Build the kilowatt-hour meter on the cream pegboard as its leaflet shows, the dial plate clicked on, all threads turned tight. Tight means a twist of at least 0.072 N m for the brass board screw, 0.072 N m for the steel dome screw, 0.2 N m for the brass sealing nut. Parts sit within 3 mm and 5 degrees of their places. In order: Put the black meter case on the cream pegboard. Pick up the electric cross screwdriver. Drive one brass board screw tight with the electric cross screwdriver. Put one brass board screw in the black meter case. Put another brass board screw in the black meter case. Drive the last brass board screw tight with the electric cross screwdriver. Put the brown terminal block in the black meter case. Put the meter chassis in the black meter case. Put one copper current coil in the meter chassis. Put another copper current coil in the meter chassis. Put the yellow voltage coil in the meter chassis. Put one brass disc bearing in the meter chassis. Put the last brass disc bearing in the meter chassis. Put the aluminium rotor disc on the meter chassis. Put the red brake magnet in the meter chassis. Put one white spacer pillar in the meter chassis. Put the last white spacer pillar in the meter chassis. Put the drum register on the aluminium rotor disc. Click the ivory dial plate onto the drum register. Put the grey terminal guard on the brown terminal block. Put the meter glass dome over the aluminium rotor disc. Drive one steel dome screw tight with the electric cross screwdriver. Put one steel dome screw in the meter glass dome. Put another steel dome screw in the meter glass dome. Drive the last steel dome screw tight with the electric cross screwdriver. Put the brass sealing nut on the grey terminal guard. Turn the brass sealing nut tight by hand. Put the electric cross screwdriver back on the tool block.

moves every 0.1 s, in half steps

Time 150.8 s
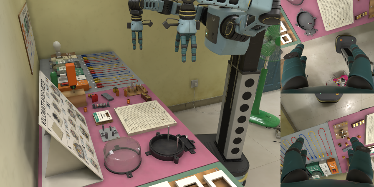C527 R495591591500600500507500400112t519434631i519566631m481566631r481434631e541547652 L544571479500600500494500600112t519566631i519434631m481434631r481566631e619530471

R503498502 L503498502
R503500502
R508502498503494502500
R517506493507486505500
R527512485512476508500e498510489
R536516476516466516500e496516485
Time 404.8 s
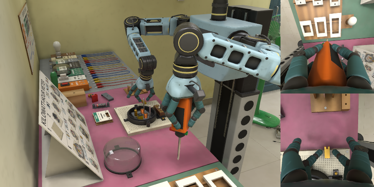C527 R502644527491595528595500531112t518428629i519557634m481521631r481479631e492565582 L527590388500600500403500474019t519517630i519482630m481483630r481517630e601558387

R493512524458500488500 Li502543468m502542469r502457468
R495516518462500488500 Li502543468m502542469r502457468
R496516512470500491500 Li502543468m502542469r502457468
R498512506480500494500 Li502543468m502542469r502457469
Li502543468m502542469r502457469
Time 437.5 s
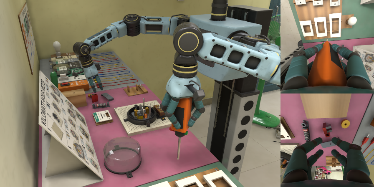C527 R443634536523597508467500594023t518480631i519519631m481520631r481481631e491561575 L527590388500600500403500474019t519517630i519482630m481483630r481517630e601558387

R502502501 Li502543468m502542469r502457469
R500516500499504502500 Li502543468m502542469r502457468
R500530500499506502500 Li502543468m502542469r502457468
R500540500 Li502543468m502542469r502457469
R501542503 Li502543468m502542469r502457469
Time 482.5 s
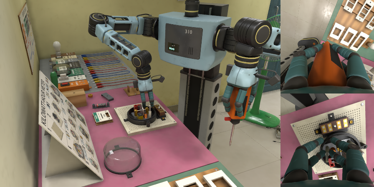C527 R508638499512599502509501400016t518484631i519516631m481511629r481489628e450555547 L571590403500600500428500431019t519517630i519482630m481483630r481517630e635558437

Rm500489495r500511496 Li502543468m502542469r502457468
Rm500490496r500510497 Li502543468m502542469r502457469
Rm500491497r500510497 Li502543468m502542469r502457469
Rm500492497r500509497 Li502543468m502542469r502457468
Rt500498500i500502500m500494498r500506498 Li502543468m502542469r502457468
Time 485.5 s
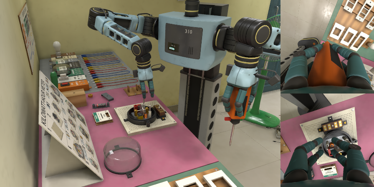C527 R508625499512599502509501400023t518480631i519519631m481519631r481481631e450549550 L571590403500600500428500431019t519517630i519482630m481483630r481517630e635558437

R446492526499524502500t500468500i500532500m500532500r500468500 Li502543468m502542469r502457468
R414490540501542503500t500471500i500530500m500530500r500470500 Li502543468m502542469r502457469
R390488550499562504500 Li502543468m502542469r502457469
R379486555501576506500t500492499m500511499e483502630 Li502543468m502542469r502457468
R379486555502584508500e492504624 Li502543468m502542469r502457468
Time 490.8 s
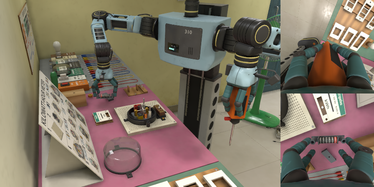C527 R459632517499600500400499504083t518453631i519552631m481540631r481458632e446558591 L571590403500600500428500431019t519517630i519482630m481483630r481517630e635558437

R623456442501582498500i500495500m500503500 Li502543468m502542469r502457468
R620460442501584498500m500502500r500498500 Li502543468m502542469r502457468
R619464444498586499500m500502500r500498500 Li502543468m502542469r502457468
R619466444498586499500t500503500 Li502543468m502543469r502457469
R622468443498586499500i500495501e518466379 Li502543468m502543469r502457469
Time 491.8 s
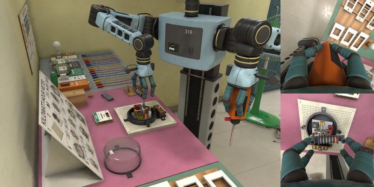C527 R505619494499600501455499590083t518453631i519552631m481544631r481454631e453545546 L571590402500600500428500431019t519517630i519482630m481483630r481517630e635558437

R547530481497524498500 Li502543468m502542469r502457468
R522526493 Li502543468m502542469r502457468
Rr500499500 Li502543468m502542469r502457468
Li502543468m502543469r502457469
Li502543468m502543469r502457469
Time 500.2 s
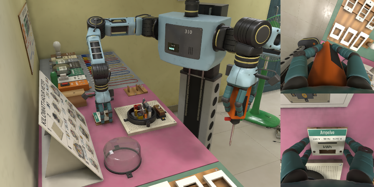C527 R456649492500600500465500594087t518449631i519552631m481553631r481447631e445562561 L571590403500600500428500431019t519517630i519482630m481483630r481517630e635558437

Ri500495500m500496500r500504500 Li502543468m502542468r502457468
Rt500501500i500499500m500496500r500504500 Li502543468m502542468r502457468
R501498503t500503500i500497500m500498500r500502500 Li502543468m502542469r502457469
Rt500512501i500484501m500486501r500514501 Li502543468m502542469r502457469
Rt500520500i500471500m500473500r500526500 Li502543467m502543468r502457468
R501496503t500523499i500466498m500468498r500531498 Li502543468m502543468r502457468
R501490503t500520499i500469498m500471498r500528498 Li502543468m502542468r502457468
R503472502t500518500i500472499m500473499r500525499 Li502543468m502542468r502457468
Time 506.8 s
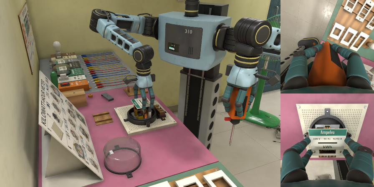C527 R503629488500600500464500593082t519452631i519550631m481550631r481451632e454550541 L571590403500600500428500431019t519517630i519482630m481483630r481517630e635558437

Li502543468m502543468r502457468
Li502543468m502542468r502457468
R499496504 Li502543468m503542468r502457468
R499490504 Li502543468m503542469r502457469
R499488504 Li502543467m502542468r502457468
Li502543467m502543468r502457468
Li502543468m503543468r502457468
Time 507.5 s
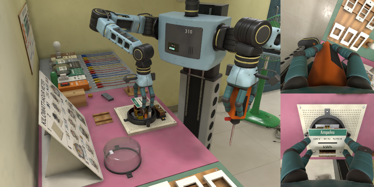C527 R503628488500600500464500593082t519452631i519550631m481550631r481451632e453549541 L571590403500600500428500431019t519517630i519482630m481483630r481517630e635558437

Li502543468m503542468r502457468
R499498502 Li502543468m503542468r502457468
Li502543468m503542468r502457468
Li502543468m503542469r502457468
R501500503 Li502543468m503543469r502457468
R501502503 Li502543467m503543468r502457468
R501504503501500503500 Li502543468m503543468r502457468
R501506503 Li502543468m503542468r502457468
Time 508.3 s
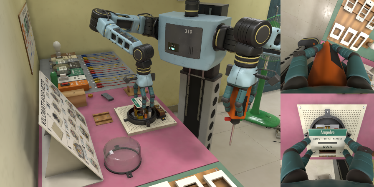C527 R503628488500600500464500593082t519452631i519550631m481550631r481451632e454549541 L571590403500600500428500431019t519517630i519482630m481483630r481517630e635558437

R501506503 Li502543468m503542468r502457468
R501506503500500500500 Li502543468m503542468r502457468
R501508503 Li502543468m503543469r502457469
R499508504 Li502543468m503543469r502457469
Li502543468m503542468r502457468
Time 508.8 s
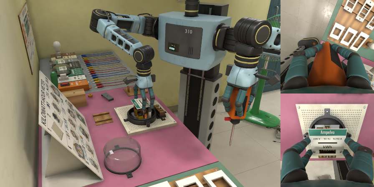C527 R503630488499600501464499593082t519452631i519550631m481550631r481451632e454550540 L571590403500600500428500431019t519517630i519482630m481483630r481517630e635558437

Li502543468m503542468r502457468
R501502503 Li502543468m503542468r502457468
R501504503 Li502543467m503543468r502457468
Li502543467m503543468r502457468
Li502543468m503542468r502457468
Li502543468m503542468r502457468
Li502543468m503542468r502457468
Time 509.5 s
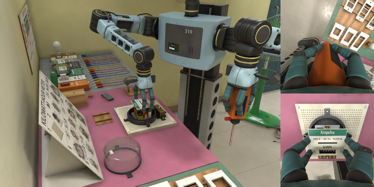C527 R503631488499600501464499593082t519452631i519550631m481550631r481451632e454550540 L571590403500600500428500431019t519517630i519482630m481483630r481517630e635558437

Li502543468m503543469r502457469
Li502543468m503543469r502457469
Li502543468m503542468r502457468
Rt500523499i500465497m500466498r500531498 Li502543468m503542468r502457468
R501502503t500535494i500448488m500449489r500549489 Li502543468m503542468r502457468
R499504502t500539493i500443485m500444486r500554486 Li502543467m503543468r502457468
R499508502i500443484m500443485r500554485 Li502543467m503543468r502457468
R499510504i500442484 Li502543468m503542468r502457468
R499514504 Li502543468m503542468r502457468
R499516504 Li502543468m503542468r502457468
R499518504 Li502543468m503543469r502457469
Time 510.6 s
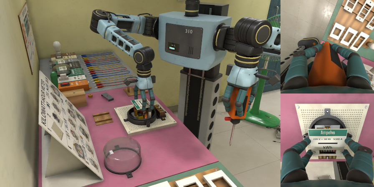C527 R503631488499600500464499593081t519453631i519550631m481550632r481453632e454551540 L571590403500600500428500431019t519517630i519482630m481483630r481517630e635558437

R499520504 Li502543467m503543468r502457468
Li502543468m503542468r502457468
R499514504 Li502543468m503542468r502457468
R499510504 Li502543468m503542468r502457468
R499504504 Li502543467m503543468r502457468
R499500504 Li502543467m503543468r502457468
R499496504 Li502543468m503542468r502457468
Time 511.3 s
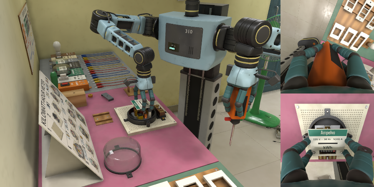C527 R503631488499600501464499593080t519453631i519550631m481550632r481453631e454551540 L571590403500600500428500431019t519517630i519482630m481483630r481517630e635558437

R499496504 Li502543468m503542468r502457468
R499496504 Li502543468m503542468r502457468
Li502543468m503543469r502457469
Li502543468m503543469r502457469
Li502543468m503542468r502457468
Li502543468m503542468r502457468
Li502543468m503542468r502457468
Li502543467m503543468r502457468
Rt500525498i500460495m500461496r500537495 Li502543467m503543468r502457468
Rt500506501i500490501m500491501r500509501 Li502543468m503542468r502457468
Rt500498500i500502500m500502500r500498500 Li502543468m503542468r502457468
Rt500497500i500504500m500504500r500497500 Li502543468m503542468r502457468
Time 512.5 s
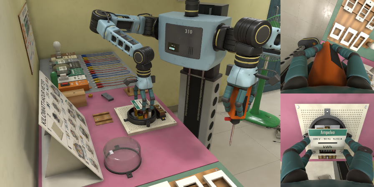C527 R503631488499600501464499593085t519451631i519552631m481552632r481450632e454551540 L571590403500600500428500431019t519517630i519482630m481483630r481517630e635558437

Rt500493500i500505500m500505500r500495500 Li502543468m503543469r502457469
R501498503i500505500m500506500r500495500 Li502543468m503543469r502457468
Rt500496500i500501500m500502500 Li502543468m503542468r502457468
Rt500499500i500499500m500499500r500499500 Li502543468m503542468r502457468
Rt500501500 Li502543468m503543468r502457468
Li502543467m503543468r502457468
Li502543468m503542468r502457468
Li502543468m503542468r502457468
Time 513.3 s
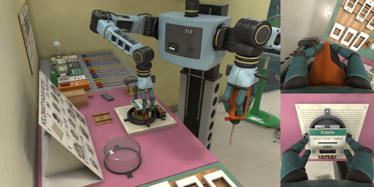C527 R503631488499600501464499593093t519446631i519554631m481554632r481446632e454550540 L571590403500600500428500431019t519517630i519482630m481483630r481517630e635558437

Li502543468m503542468r502457468
Li502543468m503543469r503457469
Li502543467m503543468r503457468
R501496503 Li502543468m503542468r503457468
R499486504 Li502543468m503542468r503457468
R499474504 Li502543468m503542468r503457468
R499466504 Li502543468m503543469r503457469
R501468503 Li502543467m503543468r503457468
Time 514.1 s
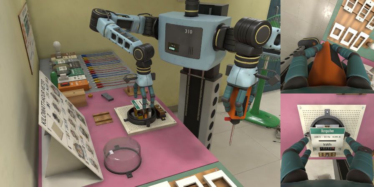C527 R503628488499600501464499593093t519446631i519554631m481554632r481446632e454549541 L571590403500600500428500431019t519517630i519482630m481483630r481517630e635558437

R501478503 Li502543468m503542468r503457468
Li502543468m503542468r503457468
Li502543468m503542468r503457468
Li502543468m503543468r503457468
Li502543467m503543468r503457468
Li502543468m503542468r503457468
R495494507 Li502543468m503542468r503457468
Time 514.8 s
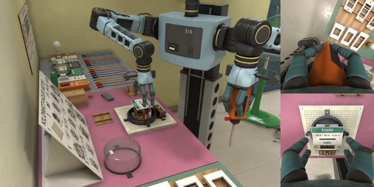C527 R503625488499600501464499593093t519446631i519554631m481554632r481446632e454548542 L571590403500600500428500431019t519517630i519482630m481483630r481517630e635558437

R489480516499498497500 Li502543468m503542468r503457468
R474468533499496497500 Li502543468m503543469r503457469
R452468566502494494500 Li502543468m503543469r503457469
R428478594503490492500 Li502543468m503542468r503457468
R410492615505488489500e457512653 Li502543468m503542468r503457468
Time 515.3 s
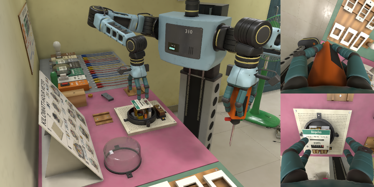C527 R495620497502600501461500592093t519446631i519554631m481554632r481446632e449547553 L571590403500600500428500431019t519517630i519482630m481483630r481517630e635558437

R402504627506484487500e466524671 Li502543468m503542468r503457468
R400512633507484486500e483534678 Li502543467m503543468r503457468
R399518635509482484500e502542676 Li502543467m503543468r503457468
R399522635510482485500e518550671 Li502543468m503542468r503457468
R399528635510480485500 Li502543468m503542468r503457468
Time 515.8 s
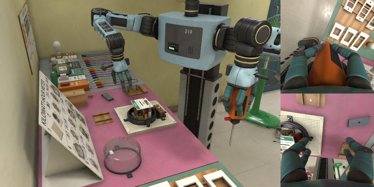C527 R478622520511599505452501588093t519446631i519554631m481554632r481446632e445553588 L571590403500600500428500431019t519517630i519482630m481483630r481517630e635558437

R400536633510482485500 Li502543468m503542468r503457468
R405548626511482488500 Li502543468m503543469r503457469
R418564611510486490500 Li502543467m503543468r503457468
R433574590510488492500 Li502543468m503542468r503457468
R455576561 Li502543468m503542468r503457468
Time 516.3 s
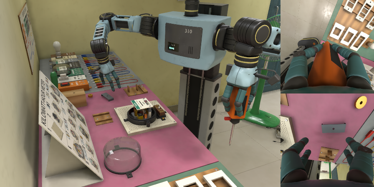C527 R459633543520597512443501582093t519446631i519554631m481554632r481446632e454563611 L571590403500600500428500431019t519517630i519482630m481483630r481517630e635558437

R474566538507494497500 Li502543468m503542468r503457468
R489544519503496499500 Li502543468m503543468r503457468
Li502543467m503543468r503457468
R499508504 Li502543468m503542468r503457468
Li502543468m503542468r503457468
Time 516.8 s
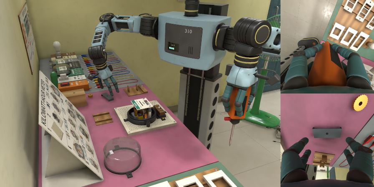C527 R457640546520597515441500581093t519446631i519554631m481554632r481446632e454564611 L571590403500600500428500431019t519517630i519482630m481483630r481517630e635558437

Li502543468m503542468r503457468
Li502543468m503543468r503457468
R501504503 Li502543467m503543468r503457468
R502518501 Li502543468m503542468r503457468
R502532501 Li502543468m503542468r503457468
R502542501 Li502543468m503542468r503457468
R501542503 Li502543468m503543469r503457469
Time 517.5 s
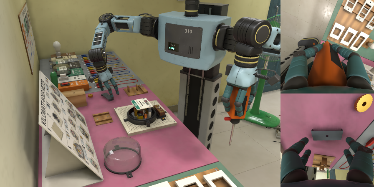C527 R457644546520597515441500581093t519446631i519554631m481554632r481446632e453565610 L571590403500600500428500431019t519517630i519482630m481483630r481517630e635558437

R501536503 Li502543468m503543469r503457469
R501526503 Li502543468m503542468r503457468
Li502543468m503542468r503457468
Li502543468m503542468r503457468
Li502543467m503543468r503457468
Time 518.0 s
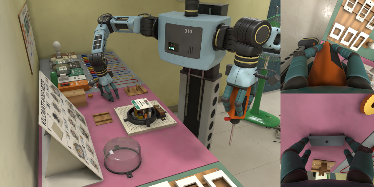C527 R457649546520597515441500581093t519446631i519554631m481554632r481446632e452565608 L571590403500600500428500431019t519517630i519482630m481483630r481517630e635558437

Li502543467m503543468r503457468
Li502543468m503542468r503457468
Li502543468m503542468r503457468
Rt500506500i500496499m500493499r500507499 Li502543468m503542468r503457468
R502500501m500491499r500509499 Li502543468m503543468r503457468
Rt500506500i500495500m500497499r500503499 Li502543467m503543468r503457468
Rt500505500i500494500m500496500r500504500 Li502543468m503542468r503457468
Ri500494501m500495501r500505501 Li502543468m503542468r503457468
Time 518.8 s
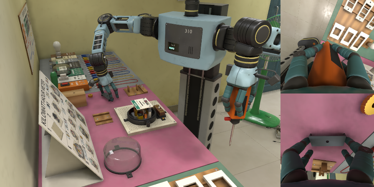C527 R457649546520597514441500581083t519451631i519550631m481548631r481452631e452565608 L571590403500600500428500431019t519517630i519482630m481483630r481517630e635558437

Rt500509501i500487501m500487501r500513501 Li502543468m503542468r503457468
Rt500513500i500480500m500482499r500518499 Li502543468m503543469r503457469
Rt500512500i500482500 Li502543468m503543469r503457469
R501500503i500483500m500492499r500508499 Li502543468m503542468r503457468
R501496503t500508500i500487500m500501500r500499500 Li502543468m503542468r503457468
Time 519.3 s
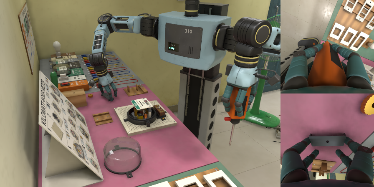C527 R457649546520597515441500581079t519454631i519549631m481530631r481470631e452565608 L571590403500600500428500431019t519517630i519482630m481483630r481517630e635558437

R501486503t500506500i500490500m500506500r500494500 Li502543468m503542468r503457468
R502466501t500505500i500491500m500508500r500492500 Li502543468m503543468r503457468
R509442497500502500500i500492500m500507500r500493500 Li502543467m503543468r503457468
R529418483500504500500t500504501i500493501m500506501r500494501 Li502543468m503542468r503457468
R551404465500506500500i500494501 Li502543468m503542468r503457468
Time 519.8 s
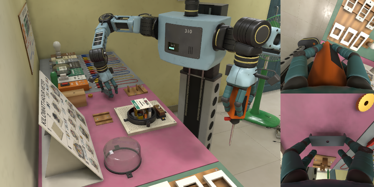C527 R458642545520597514442500581080t519453631i519549631m481538631r481462631e454565610 L571590403500600500428500431019t519517630i519482630m481483630r481517630e635558437

R579406445500508500500t500503500m500503500r500497500 Li502543468m503542468r503457468
R601416429501510498500i500494500m500502500r500498500 Li502543468m503543468r503457468
R617432418501512498500t500503500i500495500 Li502543467m503543468r503457468
R625446411501514498500e454458383 Li502543468m503542468r503457468
R632456409501514498500m500501500r500499500 Li502543468m503542468r503457468
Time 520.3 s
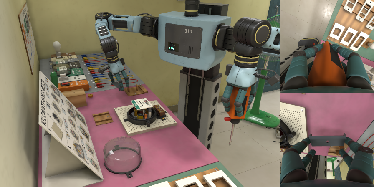C527 R476627532520597513447500585080t519453631i519549631m481541631r481459631e448560598 L571590403500600500428500431019t519517630i519482630m481483630r481517630e635558437

R633460407499516497500 Li502543468m503542468r503457468
R634464408499516497500r500499500 Li502543468m503543469r503457469
R634468408499516497500m500501500e498460338 Li502543467m503543468r503457468
R635474407499516497500 Li502543468m503542468r503457468
R635486407497516498500 Li502543468m503542468r503457468
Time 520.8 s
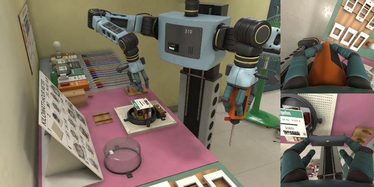C527 R499620516521597512455499589080t519453631i519550631m481542631r481458631e445552567 L571590403500600500428500431019t519517630i519482630m481483630r481517630e635558437

R634508408497516498500 Li502543468m503542468r503457468
R624534416497514498500 Li502543468m503543468r503457468
R600566433498512496500 Li502543467m503543468r503457468
R571584454 Li502543468m503542468r503457468
R542586475497506498500e527538443 Li502543468m503542468r503457468
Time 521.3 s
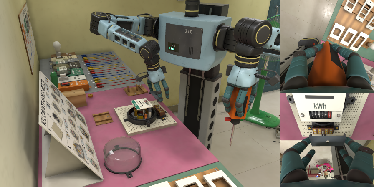C527 R523627498522597510463498593080t519453631i519550631m481542631r481458631e454553540 L571590402500600500428500431019t519517630i519482630m481483630r481517630e635558437

R521572490 Li502543468m503542468r503457468
R508546498 Li502543468m503543469r503457469
R503524502 Li502543467m503543468r503457468
Li502543468m503542468r503457468
Li502543468m503542468r503457468
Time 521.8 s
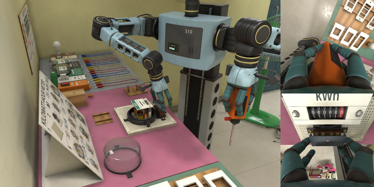C527 R526636496523597509465500594080t519453631i519550631m481542631r481458631e456557536 L571590403500600500428500431019t519517630i519482630m481483630r481517630e635558437

Li502543468m503542468r503457468
Li502543468m503543468r503457468
R501500503 Li502543467m503543468r503457468
R499502502498500499500 Li502543468m503542468r503457468
R497506501497500498500 Li502543468m503542468r503457468
R497508501 Li502543468m503542468r503457468
R499508502 Li502543468m503543469r503457469
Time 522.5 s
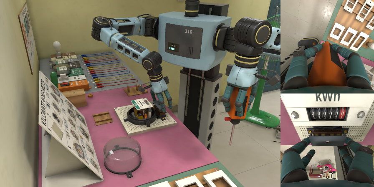C527 R525637496524597508465501594080t519453631i519550631m481542631r481458631e455558536 L571590403500600500428500431019t519517630i519482630m481483630r481517630e635558437

R501508503 Li502543467m503543468r503457468
R501508503 Li502543468m503542468r503457468
R501508503 Li502543468m503542468r503457468
R499508504 Li502543468m503542468r503457468
R499508504 Li502543468m503543469r503457469
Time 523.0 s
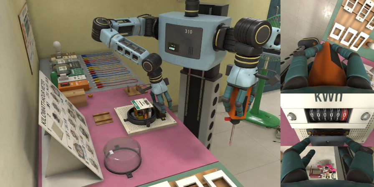C527 R526639496524597507465502594080t519453631i519550631m481542631r481458631e455559536 L571590403500600500428500431019t519517630i519482630m481483630r481517630e635558437

R499508504 Li502543467m503543468r503457468
R499508502 Li502543468m503542468r503457468
R499508502 Li502543468m503542468r503457468
R499508502 Li502543468m503542468r503457468
R501508503 Li502543468m503543468r503457468
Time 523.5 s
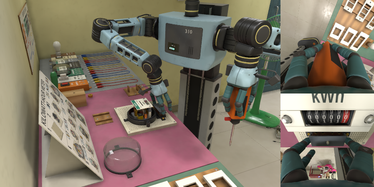C527 R525641496524597507465501594080t519453631i519550631m481542631r481458631e456560536 L571590403500600500428500431019t519517630i519482630m481483630r481517630e635558437

Li502543467m503543468r503457468
Li502543468m503542468r503457468
Li502543468m503542468r503457468
Li502543468m503542468r503457468
Li502543468m503543469r503457469
Li502543467m503543468r503457468
Rt500502500i500497500 Li502543468m503542468r503457468
Rt500501500i500499500 Li502543468m503542468r503457468
Rt500498500i500502500m500502500r500498500 Li502543468m503542468r503457468
Rt500496500i500504500m500504500r500496500 Li502543468m503543468r503457468
Rt500493500i500506500m500509500r500491500 Li502543468m503543469r503457468
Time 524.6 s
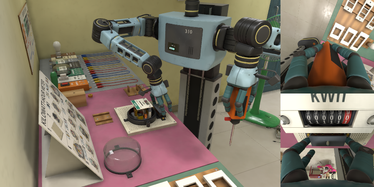C527 R525641496524597507465501594084t519451631i519552630m481544631r481457631e456560535 L571590403500600500428500431019t519517630i519482630m481483630r481517630e635558437

Rt500496500i500504500m500509500r500491500 Li502543468m503542468r503457468
Ri500500501 Li502543468m503542468r503457468
Li502543468m503543468r503457468
Ri500498501 Li502543467m503543468r503457468
Li502543468m503542468r503457468
Ri500499500 Li502543468m503542468r503457468
Li502543468m503542468r503457468
Li502543468m503543469r503457469
Li502543468m503543469r503457469
Li502543468m503542468r503457468
R501494503 Li502543468m503542468r503457468
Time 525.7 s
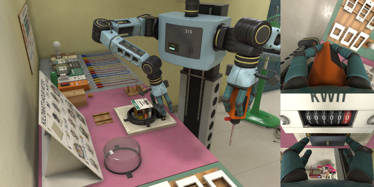C527 R525641496524597507465502594089t519447631i519553631m481552631r481448631e456560535 L571590403500600500428500431019t519517630i519482630m481483630r481517630e635558437

R501480503 Li502543468m503542468r503457468
R501460503 Li502543467m503543468r503457468
R499438504 Li502543467m503543468r503457468
R499426504 Li502543468m503542468r503457468
R499430504501500498500 Li502543468m503542468r503457468
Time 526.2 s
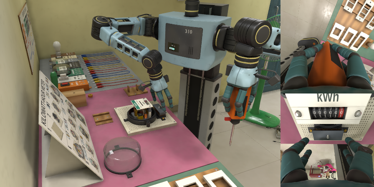C527 R525634496524597507465502594089t519447631i519553631m481552631r481448631e455556537 L571590403500600500428500431019t519517630i519482630m481483630r481517630e635558437

R501444503 Li502543468m503542468r503457468
R501466503 Li502543468m503543468r503457468
Li502543467m503543468r503457468
Li502543468m503542468r503457468
Li502543468m503542468r503457468
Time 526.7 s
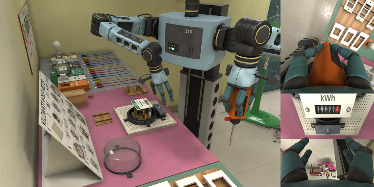C527 R526626496524597508465501594089t519447631i519553631m481552631r481448631e454553538 L571590403500600500428500431019t519517630i519482630m481483630r481517630e635558437

Li502543468m503542468r503457468
Li502543468m503543469r503457469
Ri500501500m500501500r500499500 Li502543468m503543469r503457469
Rt500491499i500509498m500509498r500490498 Li502543468m503542468r503457468
Rt500476494i500524493m500524493r500475493 Li502543468m503542468r503457468
Rt500466487i500535486m500535486r500464486 Li502543468m503542468r503457468
Rt500469484i500534483m500534483r500467483 Li502543467m503543468r503457468
Rt500481487r500478486 Li502543467m503543468r503457468
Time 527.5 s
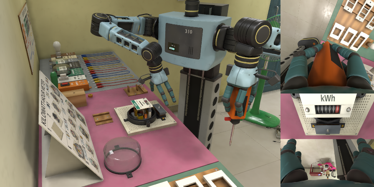C527 R525626496524597508465501594112t519419623i519578624m481578624r481421624e454553538 L571590403500600500428500431019t519517630i519482630m481483630r481517630e635558437

Li502543468m503542468r503457468
Li502543468m503542468r503457468
Li502543468m503542468r503457468
R497498498499502502500t500509506i500491506m500491506r500509506 Li502543468m503543468r503457468
R489494480499504502500t500512508i500486509m500486509r500514509 Li502543467m503543468r503457468
R476492457499508504500t500506503m500488507 Li502543468m503542468r503457468
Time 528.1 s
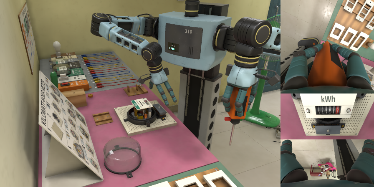C527 R525626495524597507466501594112t519414619i519588618m481588618r481412618e455553538 L571590403500600500428500431019t519517630i519482630m481483630r481517630e635558437

R462488425497516508500t500505503i500497502m500496502r500504502 Li502543468m503542468r503457468
R450486400498524510500t500500499i500501499m500501499r500499499 Li502543468m503542468r503457468
R442482380497532515500t500504502i500496502m500496502r500504502e531488458 Li502543468m503543469r503457469
R436482371496536519500t500501500i500500499m500499500r500501500e541484451 Li502543468m503543469r503457469
R434480367495540521500t500504503i500495503m500493504r500507504e552482443 Li502543468m503542468r503457468
